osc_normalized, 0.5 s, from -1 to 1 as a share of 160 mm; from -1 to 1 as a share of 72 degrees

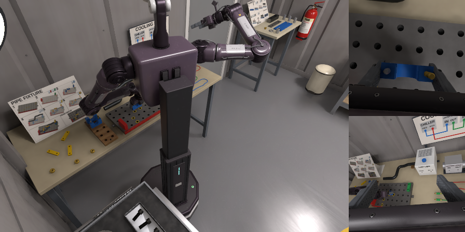R 375 -382 566, 62 61 -50, 51 -79 -33, 110. L 379 86 73, 43 15 -89, 33 -95 0, 80. Base. Camera -818 340 1126, 64 -31 -70, -42 -91 0

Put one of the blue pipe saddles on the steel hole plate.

[-0.002, 0.005, 0.002, 0.000, 0.000, 0.000, -1.00, -0.004, -0.025, -0.023, 0.000, 0.000, 0.000, -0.28, 0.000, 0.000, 0.000]
